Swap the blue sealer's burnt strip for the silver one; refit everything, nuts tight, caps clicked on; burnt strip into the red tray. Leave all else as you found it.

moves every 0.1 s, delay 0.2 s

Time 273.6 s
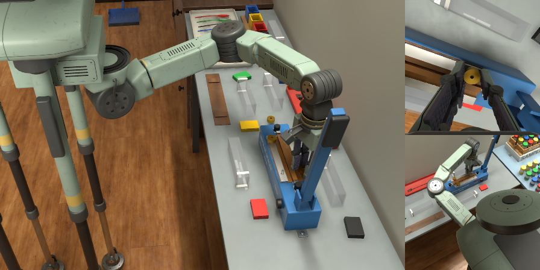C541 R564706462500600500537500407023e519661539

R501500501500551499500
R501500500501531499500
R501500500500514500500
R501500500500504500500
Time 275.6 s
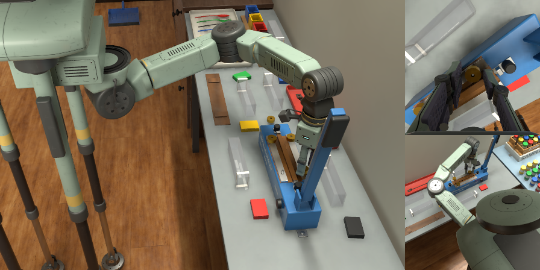C541 R564702463500600500447500415033e518658539

R495493534500471501500
R494500546500461500500
R493503549500458500500
R492505552500455500500
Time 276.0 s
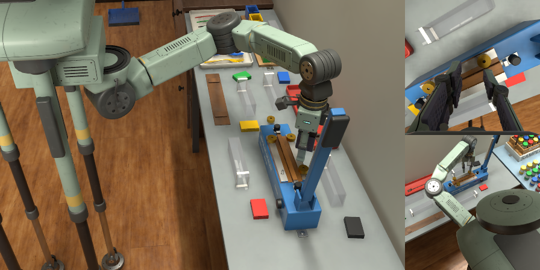C541 R563697471500600500470500405033e514655545

R492505553500454501500
R493504552500455501500e468492532
R493504551500456501500
R492505552500455500500
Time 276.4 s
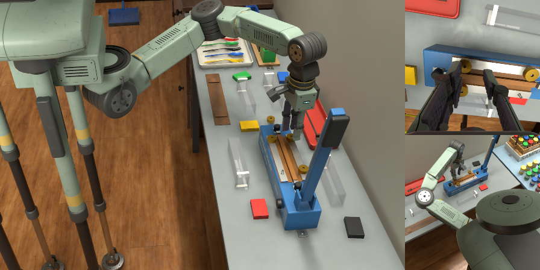C541 R560698495500600500541499409033e499653564

R492505553500454500500
R492505552500455500500
R493506550501457501500
R493514547501460501500
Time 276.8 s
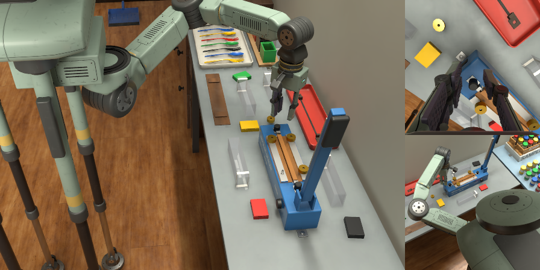C541 R557700518501600499588499453033e485651575

R495523538500466500500
R497532525500478500500
R498534511500490500500
R499527503
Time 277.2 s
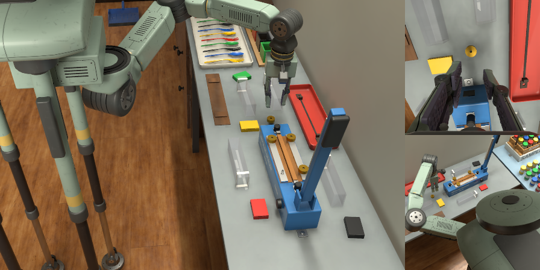C541 R554708536500600500600500507033e476653581

R500517500
R500507500
R500503500
R500500500
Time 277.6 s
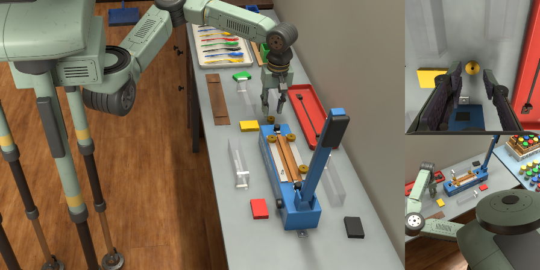C541 R554717537500600500599500511033e475656583

hold
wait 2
R500504500
R500508500
R500512500
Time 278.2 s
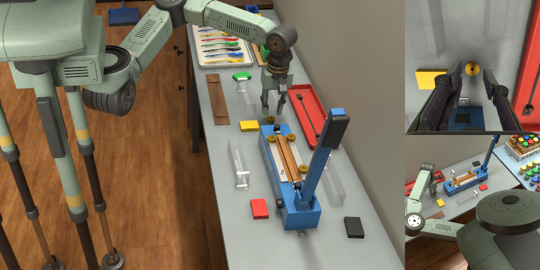C541 R554718537500600500599500511033e475656583

R500512500
R500511500
R500509500
R500506500
